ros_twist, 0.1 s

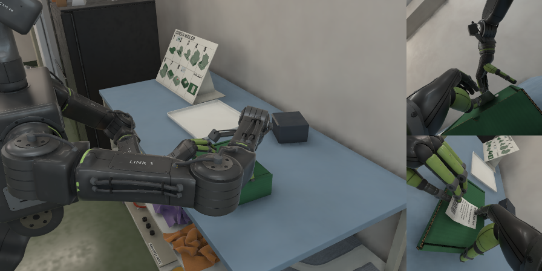R 563 -69 849, 11 -7 -99, 28 96 -4, 96, tips 15 -12 123, 21 105 124, 3 109 124, -13 107 121, -28 104 102. L 476 -23 875, 91 -2 -42, -42 1 -91, 13, tips 15 -33 124, 21 -61 125, 4 -61 125, -13 -62 122, -27 -63 109. Base. Camera 103 -822 1437, 35 81 -48, 91 -41 -3

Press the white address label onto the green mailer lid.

right_twist: {linear: {x: 0.000, y: 0.000, z: 0.000}, angular: {x: 0.00, y: 0.00, z: 0.00}}
right_gripper: {position: 0.089}
right_thumb: {thumb_x: 0.000, thumb_y: 0.000, thumb_z: 0.000}
right_index: {index_x: 0.000, index_y: -0.010, index_z: 0.010}
right_middle: {middle_x: 0.000, middle_y: 0.000, middle_z: 0.000}
right_ring: {ring_x: 0.000, ring_y: 0.000, ring_z: 0.000}
right_little: {little_x: 0.000, little_y: 0.000, little_z: 0.000}
left_twist: {linear: {x: 0.003, y: 0.002, z: -0.002}, angular: {x: 0.00, y: 0.00, z: 0.00}}
left_gripper: {position: 0.013}
left_thumb: {thumb_x: 0.000, thumb_y: 0.000, thumb_z: 0.000}
left_index: {index_x: 0.000, index_y: 0.000, index_z: 0.000}
left_middle: {middle_x: 0.000, middle_y: 0.000, middle_z: 0.000}
left_ring: {ring_x: 0.000, ring_y: 0.000, ring_z: 0.000}
left_little: {little_x: 0.000, little_y: 0.000, little_z: 0.000}
cmd_vel: {linear: {x: 0.000, y: 0.000}, angular: {z: 0.00}}
